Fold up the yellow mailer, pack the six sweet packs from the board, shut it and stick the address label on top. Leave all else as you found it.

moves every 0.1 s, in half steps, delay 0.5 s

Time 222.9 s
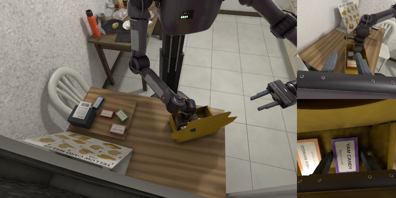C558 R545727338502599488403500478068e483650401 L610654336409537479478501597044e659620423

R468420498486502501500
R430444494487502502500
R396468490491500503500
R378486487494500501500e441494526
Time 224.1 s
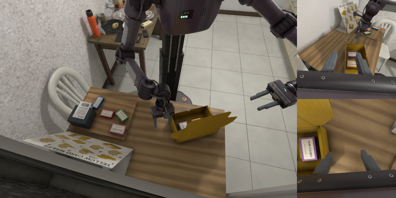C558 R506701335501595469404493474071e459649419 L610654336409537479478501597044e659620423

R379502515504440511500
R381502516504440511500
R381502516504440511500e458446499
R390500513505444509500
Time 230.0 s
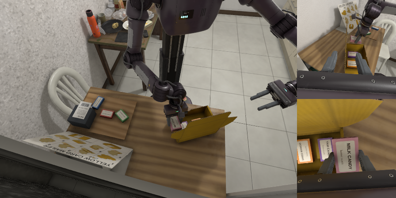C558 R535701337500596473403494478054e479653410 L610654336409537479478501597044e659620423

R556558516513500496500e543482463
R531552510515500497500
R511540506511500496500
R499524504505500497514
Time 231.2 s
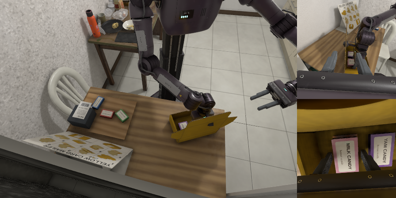C558 R567722343503599488403500478068e495648396 L610654336410537479478501597044e659620423

R418446483487502502500
R414450483489502502500
R405464485491500503500e457506525
R395478485494500501500e446502521
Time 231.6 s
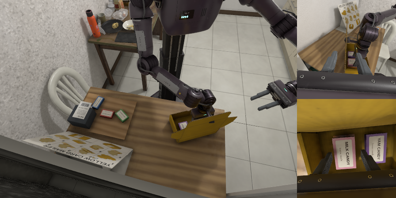C558 R565715342503599484403499477068e494649398 L611654336409537479478501597044e659620423

R385488486494500501500e435496523
R378494489494500501500e427490524
R379496495496500501500e420484524
R380496503496500501500e418476526
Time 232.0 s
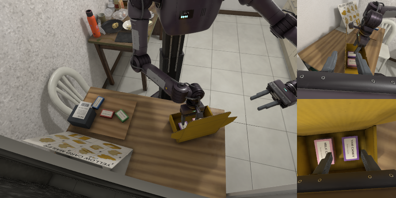C558 R547704339501597475402496478068e484652405 L610654336409537479478501597044e659620423

R383498518498492502500e411468533
R385500530501482504500e408458538
R389500543503476505500e409446545
R391502552503474505500e412438551
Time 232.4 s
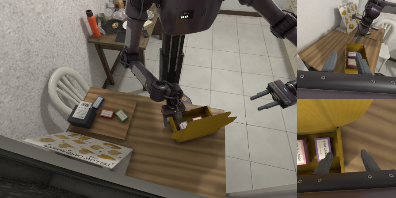C558 R522702336501596471402494479068e470651411 L610654336409537479478501597044e659620423

R393502554503474505500
R393502554503474505500
R395502554504474503500
R395502554504474503500e456424555
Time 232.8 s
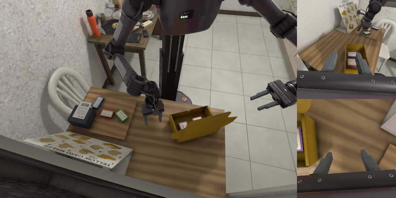C558 R496701340502595470405492470068e449644420 L610654336409537479478501597044e659620423

R395504556505476505500e472438556
R401504554503478505500
R439500534501486504500
R479500513
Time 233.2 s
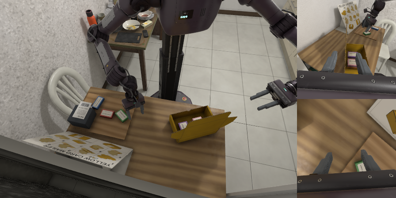C558 R473702351505596473413490451068e430628432 L610654336409537479478501597044e659620423

hold
hold
R502498502500500500500
hold
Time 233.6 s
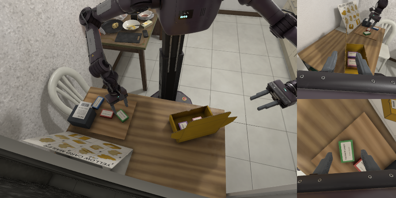C558 R451703362507597477424490436068e423613445 L610654336410537479478501597044e659620423

R499516504504500499500
R499544504514500499500
R500558500519500497500
R498560500517500497500
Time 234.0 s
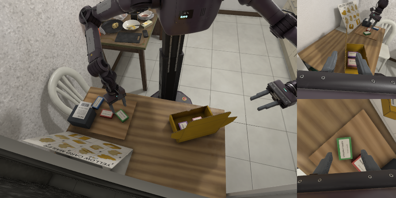C558 R450703362506597477424489436068e423612447 L610654336410537479478501597044e659620423

R500554502513500498500
R501546504
R501538506 L501498506
R501532504
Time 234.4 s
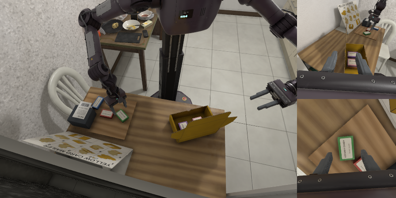C558 R450711363507599485424496435068e423614439 L610654336410537479478501597044e659620423

R500520502
R500508500
hold
hold
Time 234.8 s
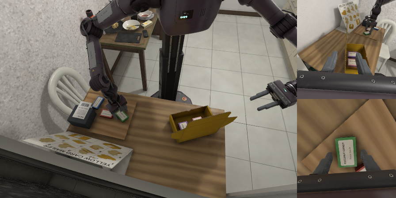C558 R450722363508599491424501435068e425620434 L610654336410537479478501597044e659620423

R499498504500500500471
hold
hold
hold
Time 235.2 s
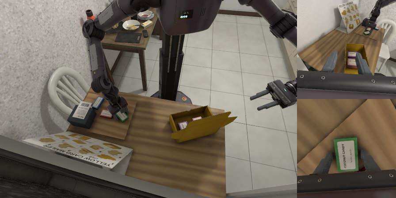C558 R450725362508599491424500435068e426622434 L610654336410537479478501597044e659620423

hold
hold
hold
hold
R502490502
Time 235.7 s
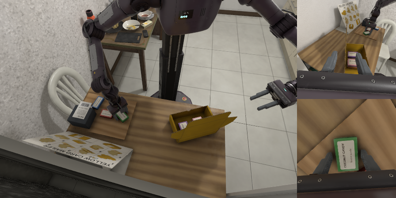C558 R450725363508599491424501435054e426621434 L610654336410537479478501597044e659620423

R502478502
R500468502
R500464500
R500470502
hold
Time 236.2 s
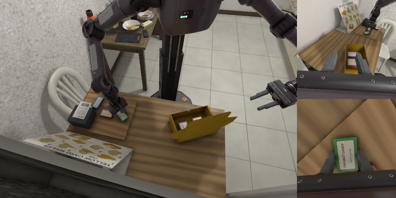C558 R450725363508599491424501435049e426621434 L610654336410537479478501597044e659620423

hold
hold
hold
hold
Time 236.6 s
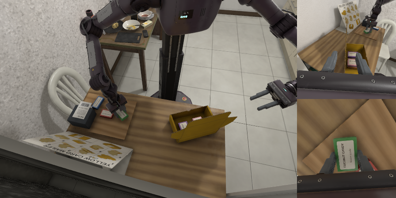C558 R450718363508599491424500435049e424618434 L610654336410537479478501597044e659620423

R502452502489500502500
R511410498481502503500
R543422485482510501500
R577454467486520500500
R598476450490524498500
R605490444492524497500
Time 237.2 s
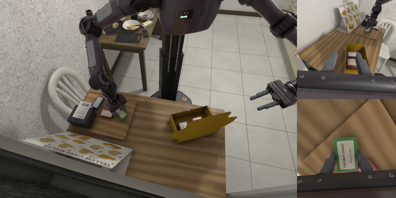C558 R450716363508599490424500435049e423615436 L610654336410537479478501597044e659620423

R607496446495526495500e555586441
R609494448495526495500e571592442
R609492448495526495500e583586435
R608492450495526495500e593576435
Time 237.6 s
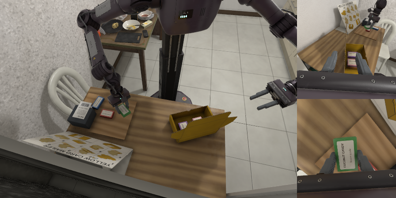C558 R459703359506597478419492441049e422614439 L610654336410537479478501597044e659620423

R611494457494526497500
R616496464496522497500
R617498480500512498500
R619498495502504498500e611538469
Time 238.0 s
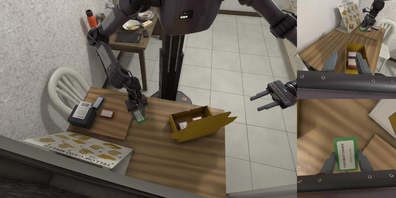C558 R482701346503596473409492459049e433631426 L610654335410537479478501597044e659620423

R621500507504500499500e613536494
R617504517506500499500e599524493
R603516516509500497500e569506478
R581536510511500498500
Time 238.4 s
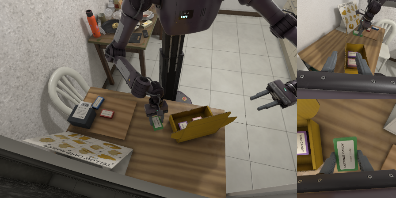C558 R511700336500595470403493478049e460648410 L610654336410537479478501597044e659620423

R544562506517500497500
R509578504519500495500
R496564501513498496500
R493542503507498497500
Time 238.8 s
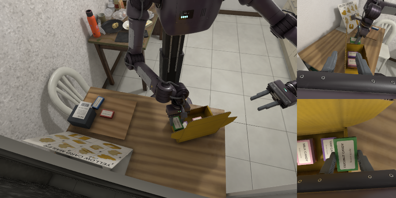C558 R534701337500596473402495479049e478653409 L610654336409537479478501597044e659620423

R493526503
R495520503502502500514
R498510502500502500500
hold
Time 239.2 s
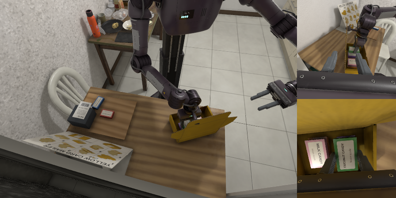C558 R546714338502599485402498478049e484651403 L611655336409537479478501597044e659620423

hold
R496494501
R498470502496500501500
R500442502490500500500
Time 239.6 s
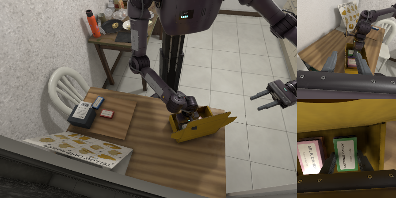C558 R546721338502599488402500478049e483650400 L610654336409537479478501597044e659620423

R495420503484500501500
R482414501479500502500
R440438495483500503500e471504523
R398472490489500502500e443498522
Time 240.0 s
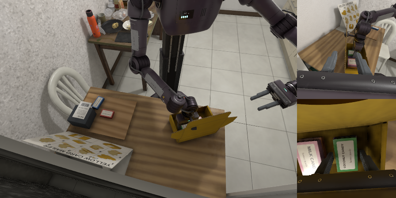C558 R545721338503599488402500478063e483650401 L610654336409537479478501597044e659620423

R376490488494500501500e425492521
R372494489496500501500
R374496502496500501500
R377498517496502499500
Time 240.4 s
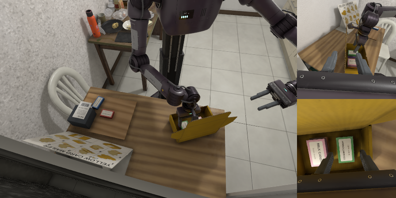C558 R543704338502597475402496478063e480652408 L611654336409537479478501597044e659620423

R382498534498512498500
R386498547500522498500
R388502557501524496500
R390502560501520496500
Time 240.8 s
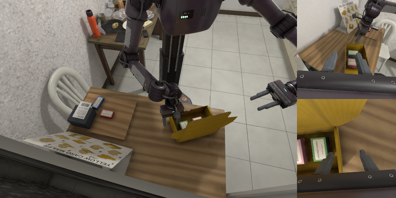C558 R520701335501596471403494478063e467651412 L610654336409537479478501597044e659620423

R390502560503518496500
R390502560502518498500
R392502560500520498500
R392502560501520496500
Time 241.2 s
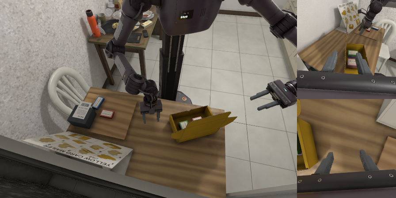C558 R494701342499595469401495487063e448644425 L610654336409537479478501597044e659620423

R391502562501518496500
R391502562502518498500
R392500560502520498500e516478560
R390500558500520498500e545512555
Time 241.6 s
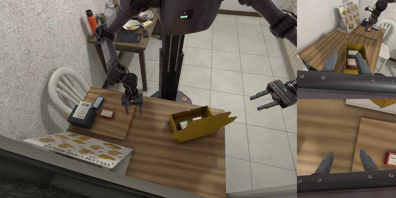C558 R467702356497596471400498503063e433628448 L610654336409537479478501597044e659620423

R392502560502518498500e551526544
R393502562503518496500e544526526
R391502562503520496500e524512514
R400502557500518498500
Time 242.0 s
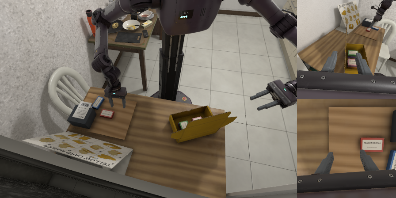C558 R446702368496596472401501516063e433621461 L610654336409537479478501597044e659620423

R439500534500510500500
R479500513
hold
hold
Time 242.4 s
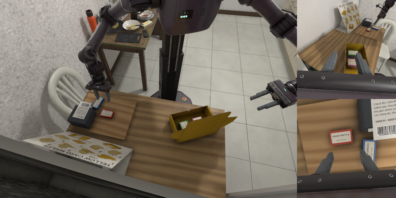C558 R422702380495596474405503530063e443624471 L610654336410537479478501597044e659620423

hold
hold
R500500502
hold
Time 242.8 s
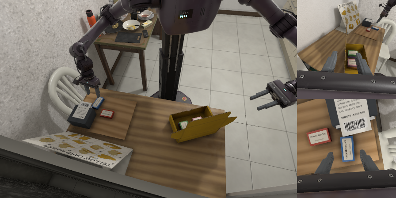C558 R407703388494597474408504538063e443623472 L610654336410537479478501597044e659619423

R500500500
hold
hold
hold
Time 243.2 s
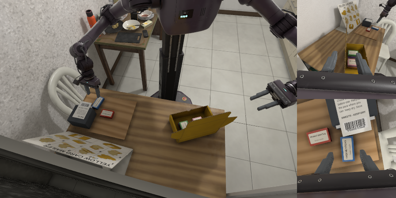C558 R408702388494597475408504538063e443623472 L610654336410537479478501597044e659619423

R502526502509500497500
R502556502517500497500
R500564500519500497500
R500560500516500499500
R500550500510500500500
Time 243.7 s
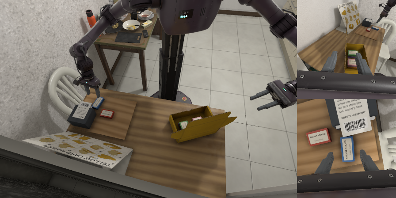C558 R408703388494597475408504538063e443623472 L610654336410537479478501597044e659619423

R502542502
R501534504
R501528504
R502516502
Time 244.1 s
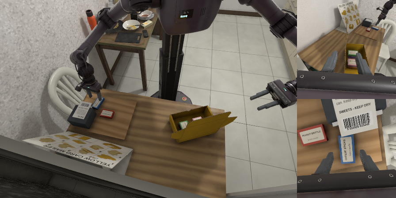C558 R408714388496599486408501538063e439626463 L610654336410537479478501597044e659619423

hold
hold
R502498502500500500473
hold
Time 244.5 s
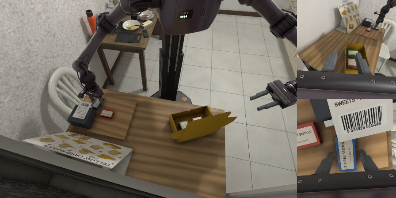C558 R408723388496599489408500538063e439628460 L610654336410537479478501597044e659620423

hold
hold
hold
hold
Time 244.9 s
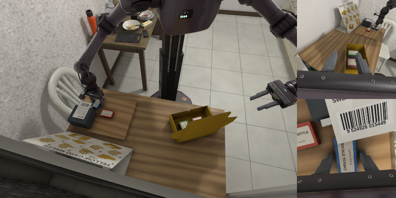C558 R408725388496599489408500538063e439628460 L610654336410537479478501597044e659619423

R500496502
R500484502
R500470502
R500464502500500500490
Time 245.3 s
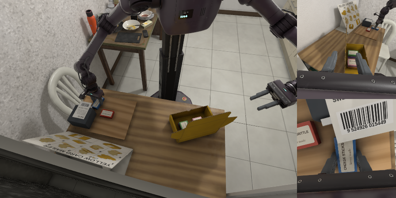C558 R408725388496599489408500538044e439628460 L610654336410537479478501597044e659620423

R502468502
R502480502
hold
R500498502
hold
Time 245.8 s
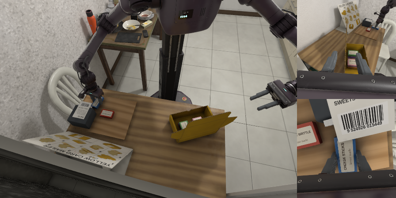C558 R408722388496599489408500538043e439628461 L610654336410537479478501597044e659619423

hold
hold
R506486523498500502500
R513468543496500501500
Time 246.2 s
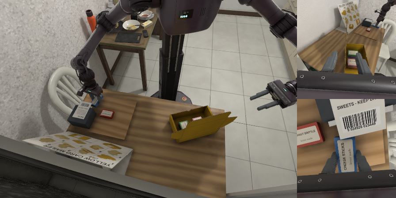C558 R408717388496599489408500538043e438626461 L610654336410537479478501597044e659620423

R519438530487500502500
R526418501479498502500
R552440473483492503500
R582474450491484503500
R598492438495482503500
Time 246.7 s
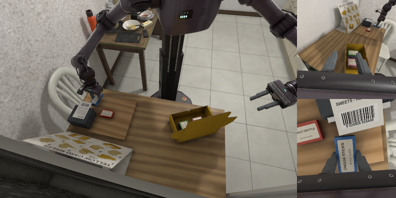C558 R409714392495599488408500538043e441625467 L610654336410537479478501597044e659620423

R603496437497482504500
R602498439498482502500
R602496439498480502500
R602496441498480502500
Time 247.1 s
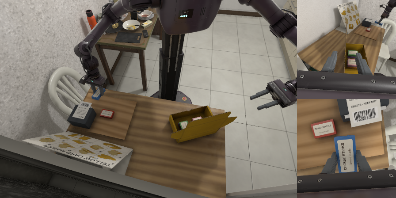C558 R420702387494597476405502532043e446623474 L610654336410537479478501597044e659619423

R602496441498482502500
R602496439497482504500
R603498437497482504500
R602498439498482502500
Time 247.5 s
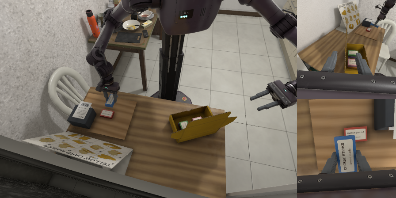C558 R443702373495597474402500519043e445629467 L610654336410537479478501597044e659620423

R602496441498482502500
R604496441498482502500
R604496441497480504500
R604496441495478503500
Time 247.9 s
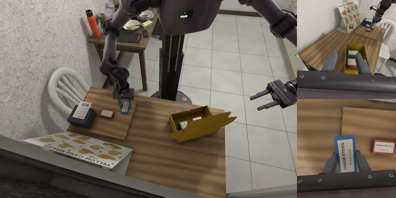C558 R463701361496596472400498507043e444635456 L610654336410537479478501597044e659620423

R605496446497476504500
R607498458500484502500
R613498471502494498500
R617498490
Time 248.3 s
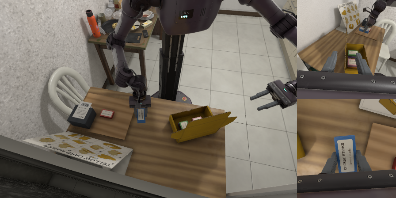C558 R486701347498596471400496493043e450644438 L610654336410537479478501597044e659620423

R619498505504500499500
R618502513504500499500
R617504517504500499500
R608514519506500499500
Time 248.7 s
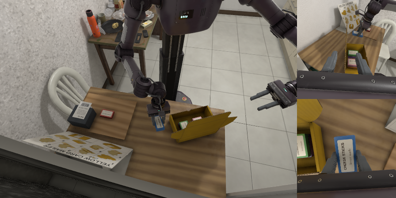C558 R513701335500596470402494479043e466652419 L610654336410537479478501597044e659620423

R602526520509498497500
R598538521509498497500e549488452
R588542522511500498500e549484454
R562544517515500497500e546486468
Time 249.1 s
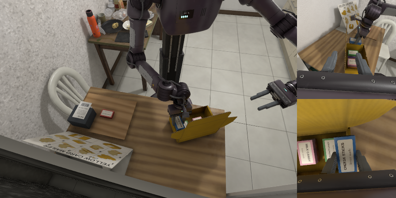C558 R540701337500596474402495479043e481653411 L610654336409537479478501597044e659620423

R534544512515500495500
R513534506511500496500
R500520502504500499514
R495510503
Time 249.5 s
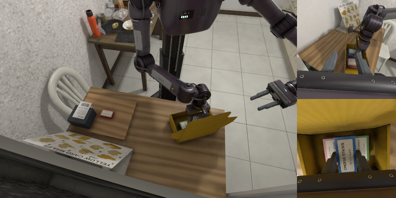C558 R562709341501598481403496478043e492651402 L610654336409537479478501597044e659620423

hold
hold
hold
hold
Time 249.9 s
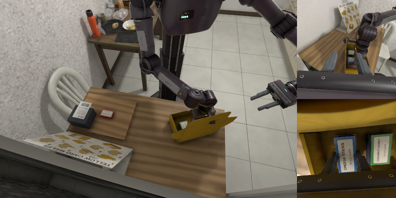C558 R567717343503599489402500478043e497649399 L610654336409537479478501597044e659620423

R496494501498500500500
R490472500494500499500
R480448498490500500500
R451446491487500502500
R420456484487500502500
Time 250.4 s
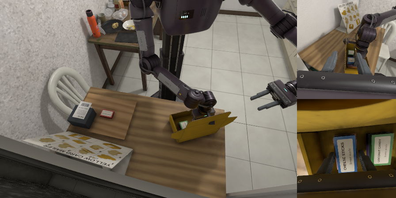C558 R566718343502599489402500478057e497649399 L610654336409537479478501597044e659620423

R402462481487500502500
R396468481487500502500
R387480484489500502500
R379490485494502501500e435496523
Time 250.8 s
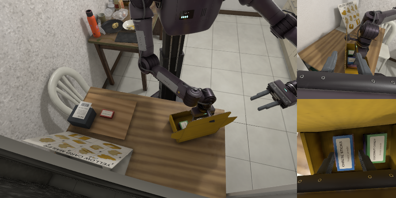C558 R565712342503599484403499478057e495651402 L610654336409537479478501597044e659620423

R374494488496502501500
R372494491496500501500
R374496502496498501500
R376498514496492501508e411470533
